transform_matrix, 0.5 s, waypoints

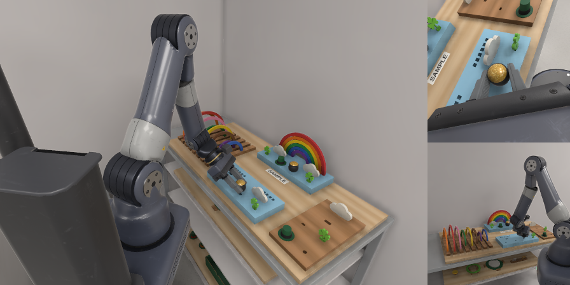R 294 -248 84, -18 -70 -69, -97 25 0, 36. Base. Camera -393 -279 640, 86 15 -49, 17 -99 -1
matrix: -0.168 -0.970 -0.179 0.294 -0.671 0.245 -0.700 -0.248 0.722 0.002 -0.692 0.084; gripper: 0.036
base: 0.000 0.000 0.000

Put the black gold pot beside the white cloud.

matrix: -0.168 -0.969 -0.179 0.294 -0.671 0.245 -0.700 -0.249 0.723 0.002 -0.691 0.067; gripper: 0.027
